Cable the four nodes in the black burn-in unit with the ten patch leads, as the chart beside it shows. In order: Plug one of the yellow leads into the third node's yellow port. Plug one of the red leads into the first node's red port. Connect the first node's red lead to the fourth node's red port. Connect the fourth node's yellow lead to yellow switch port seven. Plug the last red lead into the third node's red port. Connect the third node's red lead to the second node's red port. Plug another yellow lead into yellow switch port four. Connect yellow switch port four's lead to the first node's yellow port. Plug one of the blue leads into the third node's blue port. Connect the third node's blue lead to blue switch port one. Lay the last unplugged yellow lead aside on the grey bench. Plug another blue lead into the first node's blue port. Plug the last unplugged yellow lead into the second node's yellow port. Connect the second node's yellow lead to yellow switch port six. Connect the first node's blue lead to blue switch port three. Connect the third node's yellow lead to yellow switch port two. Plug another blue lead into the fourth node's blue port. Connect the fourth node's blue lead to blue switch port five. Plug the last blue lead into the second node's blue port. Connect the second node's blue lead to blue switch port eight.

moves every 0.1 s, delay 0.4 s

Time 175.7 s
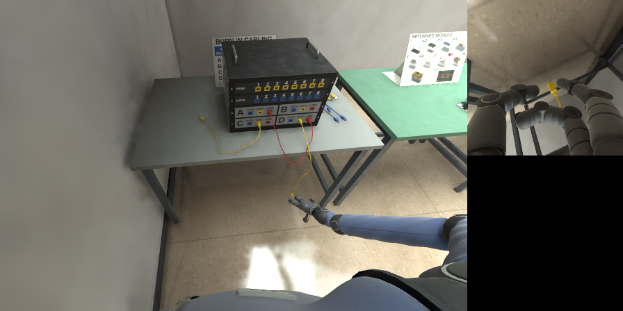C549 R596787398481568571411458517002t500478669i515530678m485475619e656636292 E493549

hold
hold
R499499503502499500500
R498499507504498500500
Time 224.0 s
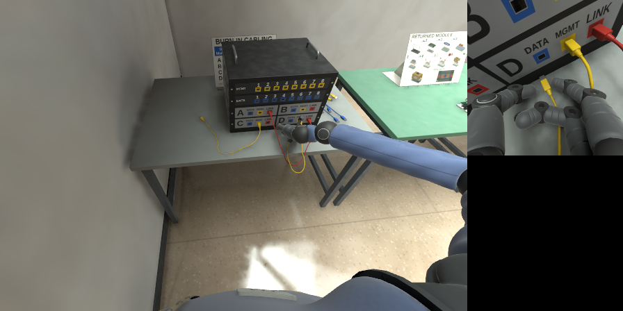C550 R571688449502565576590532471003t500472669i515521678m485475619e660609315 E493549

hold
hold
R499500499
R499501499
R499501499
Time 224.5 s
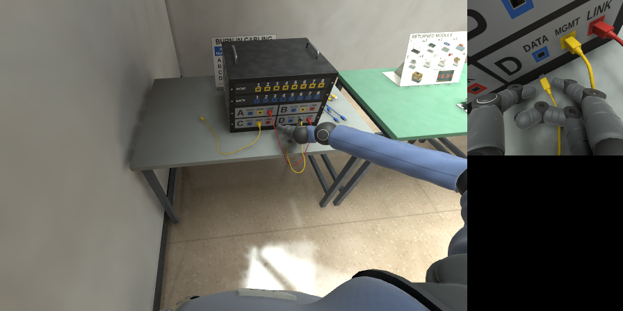C550 R571690449502565576590532471003t500472669i515521678m485475619e660609315 E493549

hold
Ri500502501
Ri500503502
Rt500513499
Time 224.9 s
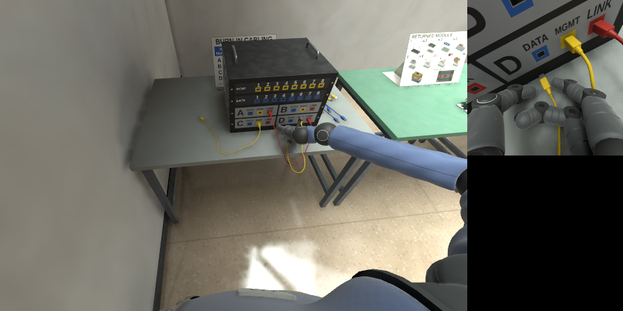C550 R571690449502565576590532471003t500472669i515520678m485475619e660609315 E493549

Rt500517499i500500501
Rt500517498i500482492
Rt500517496
Rt500518494i500485493
Rt500521491
Rt500519491i500484494
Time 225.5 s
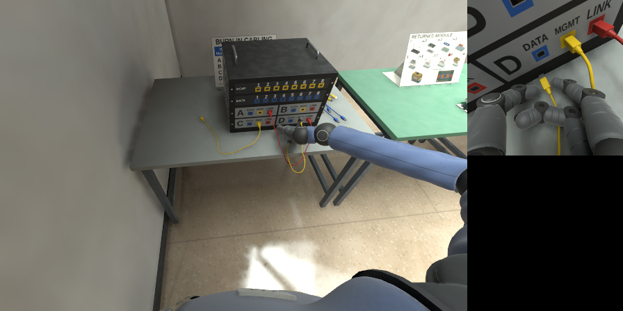C550 R571690449502565576590532471000t500482669i515519678m485475619e660609315 E493549

Rt500516491i500481493
Ri500479492
hold
hold
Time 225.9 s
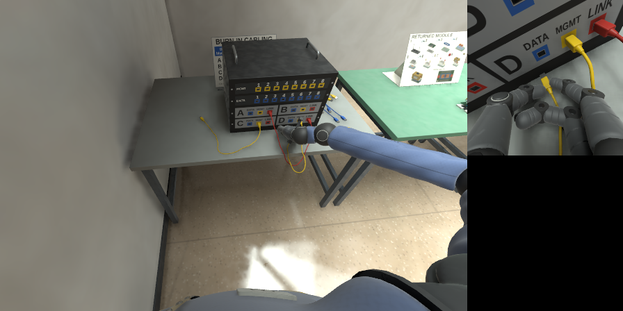C550 R571690449501565576590532471000t500491669i515518677m485475619e660609315 E493549

R502493493
R503485486
R503473478
R504465473
R505459471
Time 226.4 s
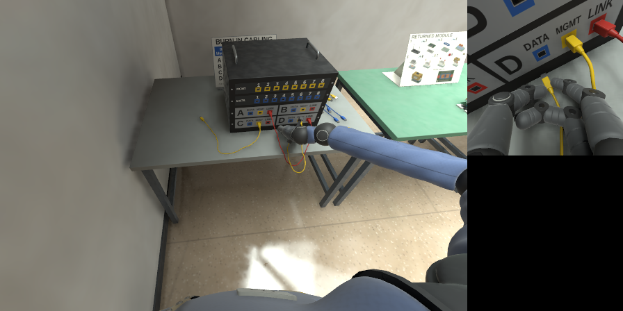C550 R570690449501565576590533471000t500493669i515519677m485475619e660609315 E493549

R506456473
R508454476500500500500
R509454479
R512452482
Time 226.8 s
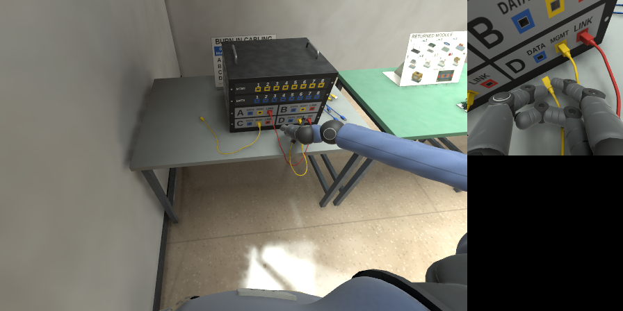C550 R572681440501565576590532471000t500493669i515519677m485475619e665604310 E493549

R515450486500500500500
R517451491e514470491
R519451495
R521451498499500501500
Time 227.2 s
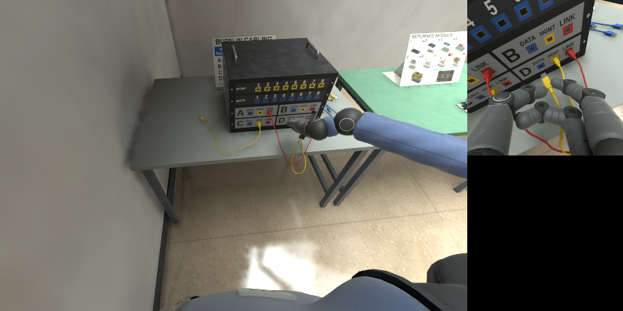C550 R576663430501564576590533471000t500493669i515519677m485475619e673594305 E493549

R520454502
R516462510500500501500
R511471518
R506482522
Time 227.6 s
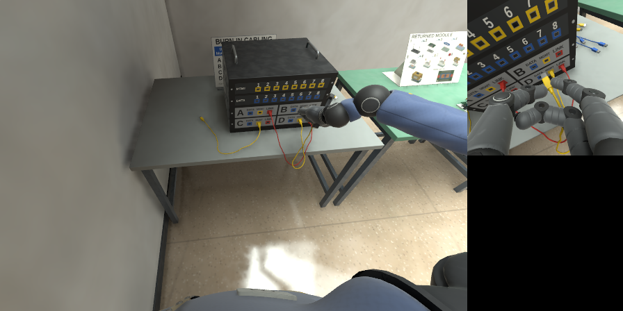C550 R583642426501564577590533471000t500493669i515519677m485475619e678582301 E493549

R502490524
R499497524
R497500523
R498501520
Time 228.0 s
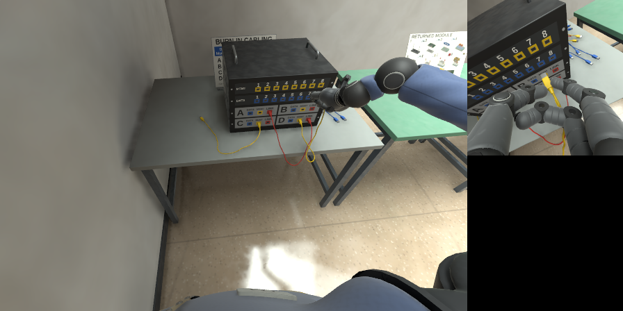C549 R590627431499564577589535472000t500493669i515519677m485475619e680576300 E493549

R497502517
R498501510
hold
hold
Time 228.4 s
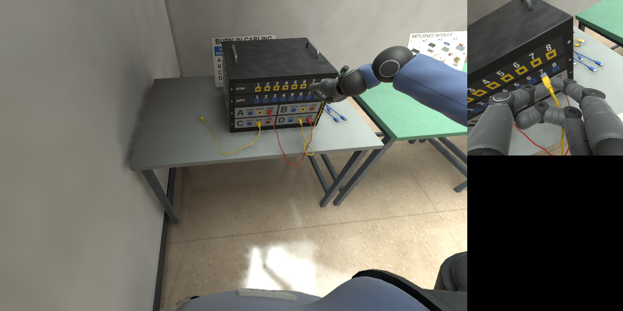C550 R591625440500565576589534471000t500493669i515519677m485475619e676578306 E493549

hold
hold
hold
hold
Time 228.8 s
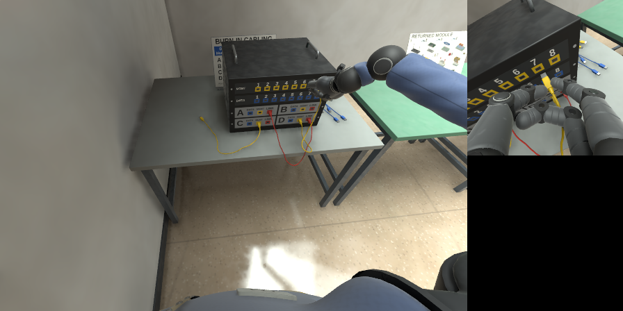C550 R590626446500564577589534471000t500493669i515519677m485475619e674580308 E493549

Rt500515492i500482493
hold
Rt500515491i500481492
hold
Rt500514491
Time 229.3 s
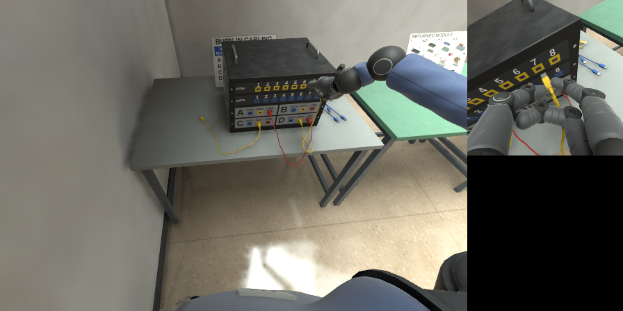C550 R590627446500564577589534471000t500493669i515519677m485475619e674580308 E493549

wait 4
R497498502499500500500
R495498506498500500500
R494498508498500500500
R494498507498501500500
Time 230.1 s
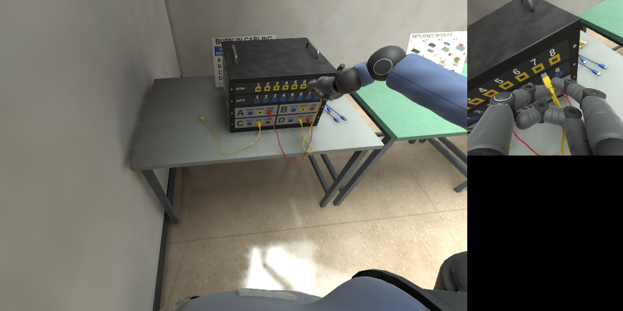C550 R590626446500564577589534471000t500494669i515520677m485475619e675580308 E493549

hold
R498497500
R500498498500500500500
hold
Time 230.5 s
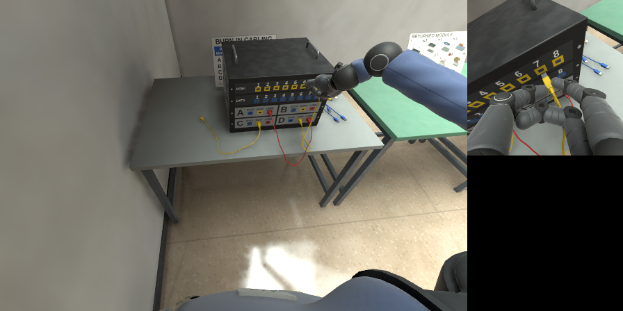C550 R589627449500566575589534471000t500494669i515520677m485475619e672581312 E493549

hold
R498498499
hold
hold
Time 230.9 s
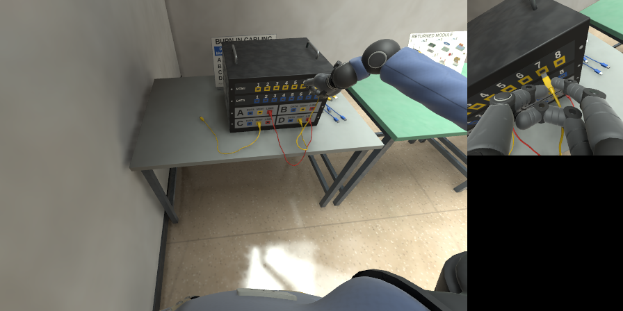C550 R589627450500567575589534470000t500494669i515520677m485475619e671581314 E493549

hold
hold
R499498500
R499497502499500501500
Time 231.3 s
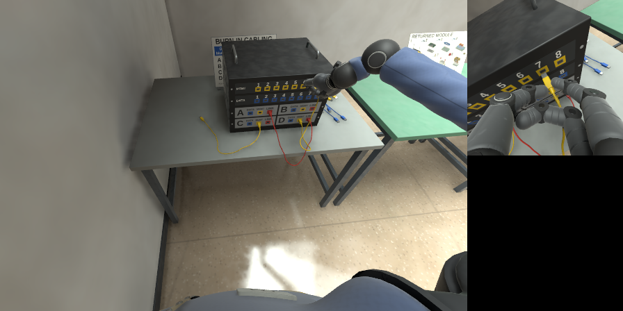C550 R588627450500567575589534470000t500494669i515520677m485475619e671581314 E493549

R498497502
R498497502499500501500
R498498502
R499498502
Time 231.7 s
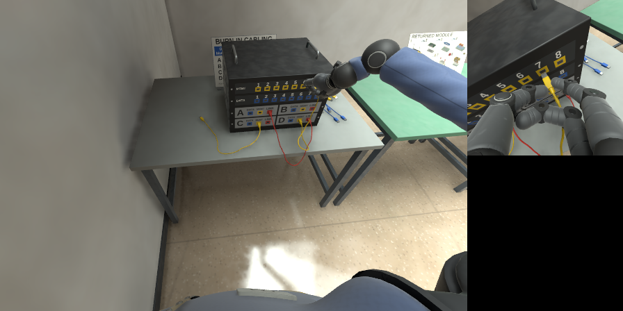C550 R588627450500567574589534470000t500494669i515520677m485475619e671581314 E493549

R499498501500500501500
R498498501500500502500
R498498501500500502500
R499498502
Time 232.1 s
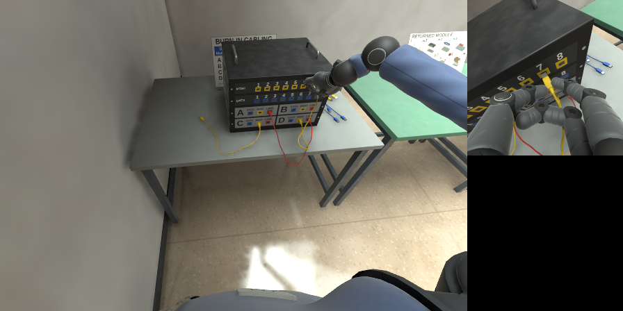C550 R588626451499568573589535469000t500494669i515520677m485475619e670581315 E493549

hold
R498499500500500497500
R498499500500500495500
R497499501501500495500
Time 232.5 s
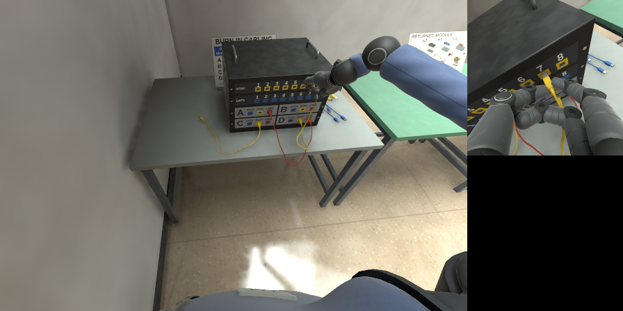C550 R588626452497568573588537469000t500495669i515521677m485475619e670582315 E493549

R498499501
hold
R499498501500500501500
R499498501500500503500
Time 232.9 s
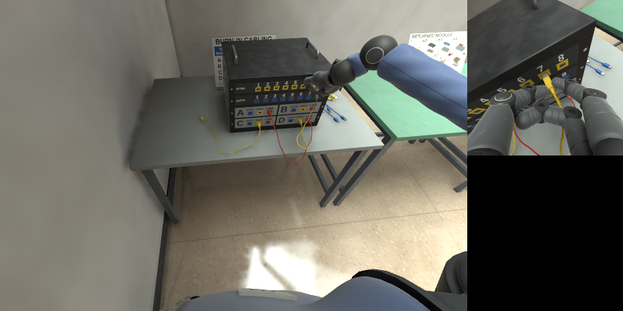C550 R588626453500568573589533469000t500495669i515521677m485475619e669582317 E493549

R499498501500500503500
R499498501
hold
hold
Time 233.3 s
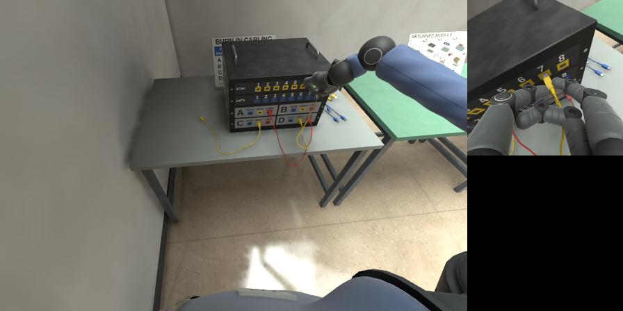C550 R588626453501567574589533469000t500495668i515522678m485475619e669582317 E493549

R498498503
R498498506
R497499507
R497499508
R497499508
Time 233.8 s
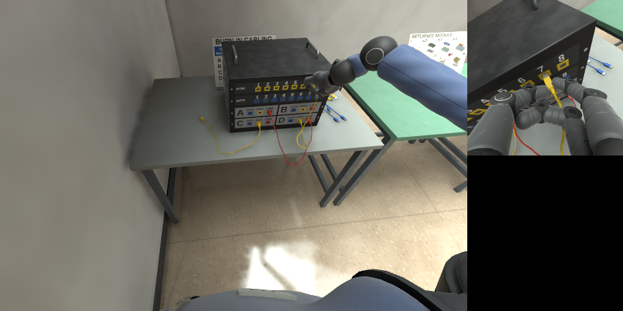C549 R588626453499568574588535469000t500495668i515521677m485475619e669582316 E493549

R498499508
R497499508
R497499508500499500500
hold
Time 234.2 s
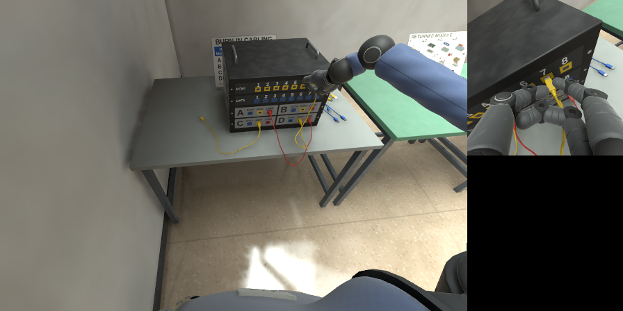C549 R587626456499568574588535469000t500496668i515522678m485475619e668583318 E493549

hold
R499499501
R500499498
R501499495
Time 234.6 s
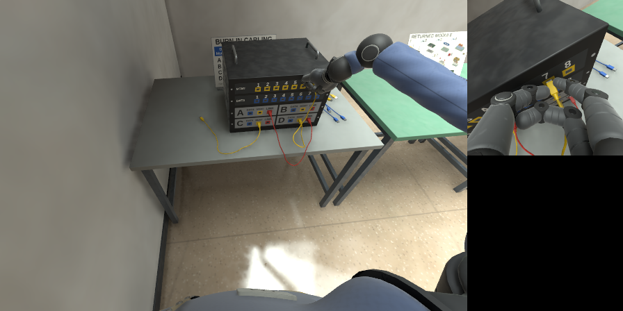C549 R587626458499568573589535469000t500497667i515523677m485475619e667583320 E493549

R501499493
Ri500478492
hold
R499499495
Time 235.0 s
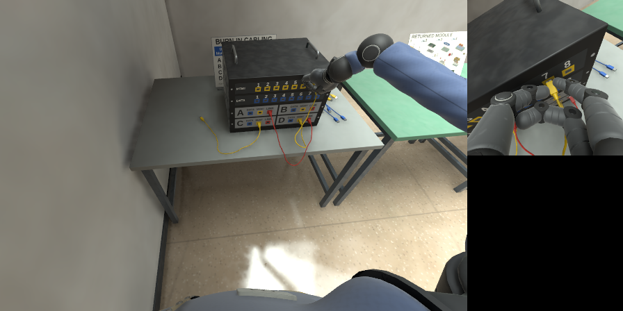C550 R587626457499568574589535469000t500497668i515523678m485475619e667583319 E493549

hold
hold
Rt500486502i500506500
Rt500489500i500510500
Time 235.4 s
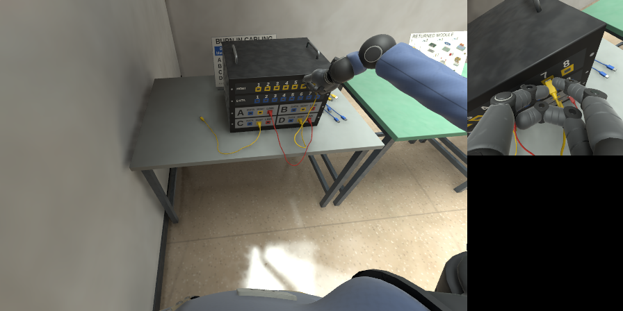C550 R588626456499568574589535470000t500496668i515522678m485475619e668583318 E493549

Rt500489500i500512500
Rt500492499
Rt500498500i500499500
Rt500501500i500495500
Rt500503500
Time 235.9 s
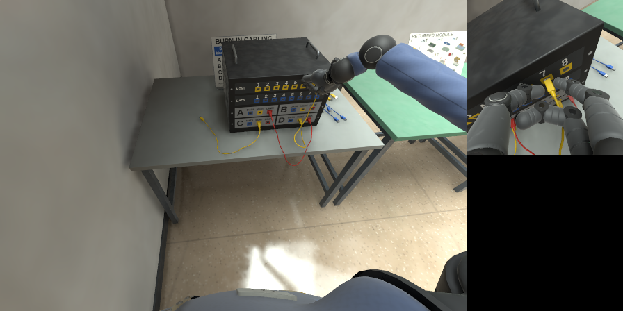C550 R587626455498568574589535470000t500486669i515527678m485475619e668582317 E493549

hold
hold
hold
R500498495502504501500
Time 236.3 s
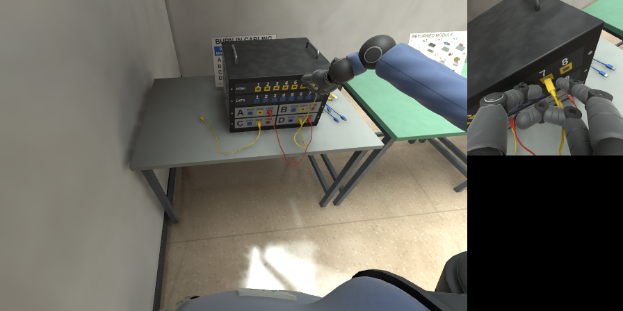C550 R588626455499568574589535470000t500483668i515529678m485475619e668583318 E493549

R500499491504508502500
R499500489505509503500
R498500489504508503500
R499499493503505501500
hold
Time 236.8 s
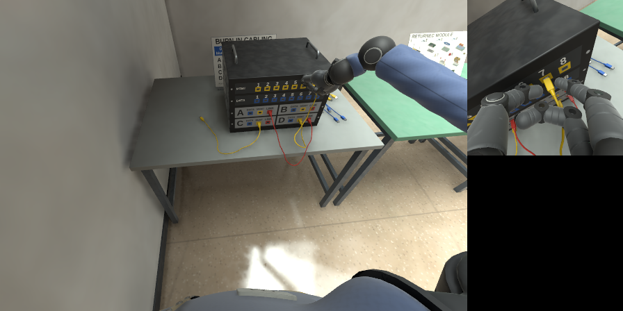C550 R588626454501566575587536467000t500485668i515527678m485475619e668583317 E493549

hold
hold
Rt500514498i500489500
Rt500517497i500481494
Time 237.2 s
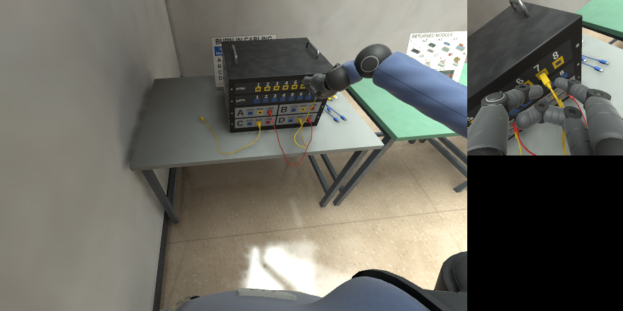C550 R588627451506563578583541461000t500485668i515527678m485475619e669584316 E493549

Rt500514497i500481493
Rt500508497i500482492
Rt500510493i500482491
Rt500511493
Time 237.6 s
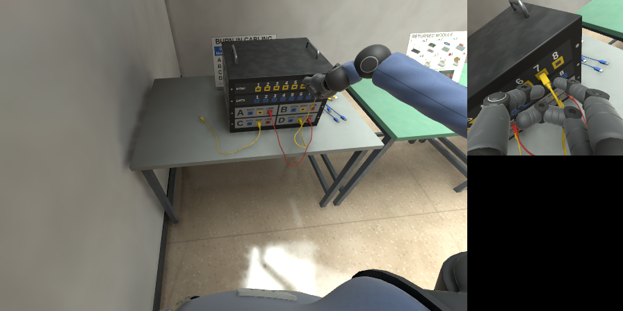C550 R588627451506563578583540461000t500491668i515522678m485475619e669584315 E493549

Rt500511492i500483491
Rt500507494i500484492
Rt500502499
Rt500500501
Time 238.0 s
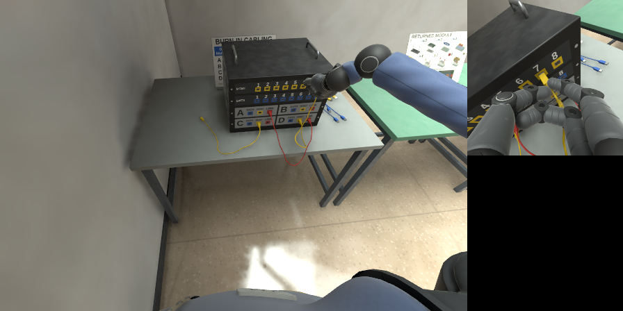C549 R588627451506562578583540461000t500500665i515513674m485475619e669584316 E493549

R497498500
Rt500501500
Rt500503497
Rt500484505i500508498
Rt500487503i500511500
